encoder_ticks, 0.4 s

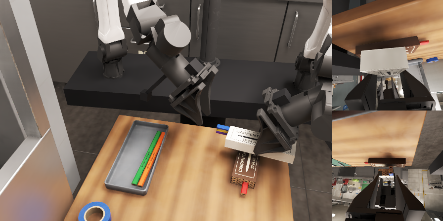R joints 40 0 126 6 69 -17, 338 -3 89, 30 72 -62, -92 39 1, 38. L joints 12 19 102 57 42 -92, 386 132 64, -13 -73 -67, 97 -23 6, 50. Camera 909 -2 570, -77 -11 -63, -14 99 -1
2503,2050,3480,2113,2832,1854,38,2186,2260,3212,2699,2531,1000,50

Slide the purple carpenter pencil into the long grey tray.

2516,2093,3409,2179,2799,1764,38,2186,2260,3212,2699,2531,1000,48
